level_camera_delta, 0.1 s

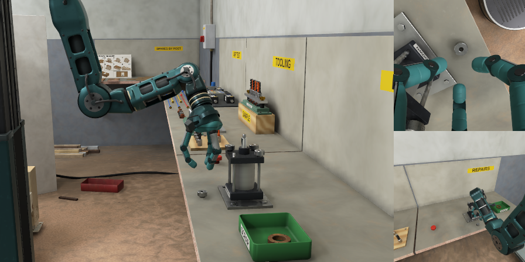R 17 333 1224, -1 100 0, -58 0 81, 37, tips 0 -27 152, 23 13 152, -23 13 152. Base. Camera 433, 0 20 98, 100 1 0

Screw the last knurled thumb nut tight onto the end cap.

R495543499500489500499t500500500i500500500m500500500 B500500500
